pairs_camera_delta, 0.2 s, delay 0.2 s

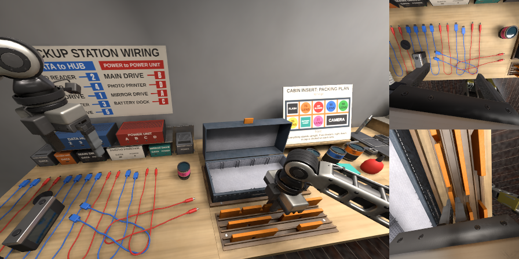R 261 258 437, 0 82 57, 12 56 -82, 7. L -304 51 339, 0 82 57, 99 8 -12, 110. Base. Head 9 34. Camera 506, 0 -82 -57

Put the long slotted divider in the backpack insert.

R: position x=-3 y=-64 z=-17 grip=-7 | L: position x=+0 y=+0 z=+0 | base forward=+0 left=+0 turn_left=+0.0 | head pan=-0.1 tilt=-0.1
